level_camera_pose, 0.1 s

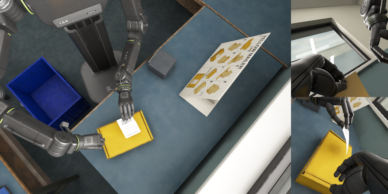R -216 893 45, -4 100 -4, 98 5 18, 14, tips 13 26 105, 18 53 105, 3 53 105, -11 53 102, -23 55 92. L -87 863 137, 12 40 -91, -5 91 40, 0, tips 13 -36 104, 18 -45 105, 3 -44 106, -11 -39 101, -23 -41 92. Base. Camera 1045, 1 96 26, 100 -1 0
R446723261496600496598505518014t500500500i500500500m500500500r500500500l500500500 L478716284512540409495591540000t500500500i500500500m500500500r500500500l500500500 B500500500

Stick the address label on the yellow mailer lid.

L470717273505541409498591540000t501490496i499508497m500505498r500501500l500499500
